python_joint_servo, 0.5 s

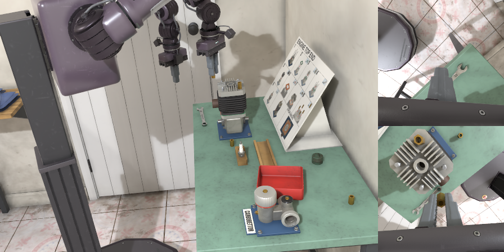R joints 116 5 -120 91 -62 26 -125, 481 6 244, 0 0 -100, -87 -49 0, 12. L joints 107 53 -126 112 -65 1 -109, 426 252 150, 0 0 -100, 97 25 0, 0. Torso joints 811. Base. Camera -99 -1223 755, 31 83 -47, 91 -41 -11
right.servo_j([2.026, 0.096, -2.100, 1.581, -1.080, 0.446, -2.176])
right.gripper.move(0.012)
left.servo_j([1.862, 0.919, -2.205, 1.962, -1.137, 0.012, -1.896])
left.gripper.move(0.000)
torso.move(0.811)
base.move(0.000, 0.000, 0.000)

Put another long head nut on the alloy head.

right.servo_j([2.001, -0.028, -2.205, 1.383, -0.997, 0.536, -2.552])
right.gripper.move(0.000)
left.servo_j([1.863, 0.919, -2.204, 1.964, -1.137, 0.011, -1.894])
